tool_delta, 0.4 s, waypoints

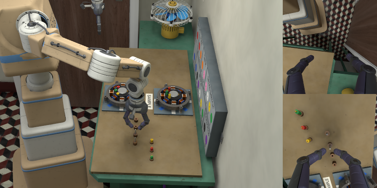R 10 1150 1096, 0 100 0, -96 0 28, 19, tips 0 -18 146, 0 18 147. L -195 1063 1732, 0 100 0, -15 0 99, 89, tips 0 53 146, 0 -52 147. Base. Camera 2049, 2 66 75, 100 -3 0

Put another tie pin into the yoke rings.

R499501520500500501501t500500500i500500500 L500500500500500500501t500501500i500500500 B500500500
